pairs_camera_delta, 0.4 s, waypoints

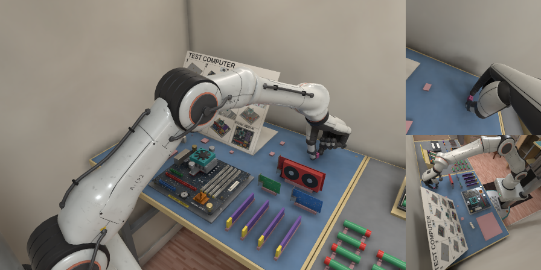R 396 60 1040, 3 83 56, 83 -34 45, 7, tips 22 46 177, 22 86 178, 9 62 106, -14 57 94, -31 55 84. Base. Camera 667, -4 -83 -56

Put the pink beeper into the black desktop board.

position x=+0 y=+0 z=+0 grip=-7 thumb thumb_x=+0 thumb_y=+7 thumb_z=+0 index index_x=+1 index_y=-7 index_z=+0 middle middle_x=+0 middle_y=+0 middle_z=+0 ring ring_x=+0 ring_y=+0 ring_z=+0 little little_x=+0 little_y=+0 little_z=+0 | base forward=+0 left=+0 turn_left=+0.0
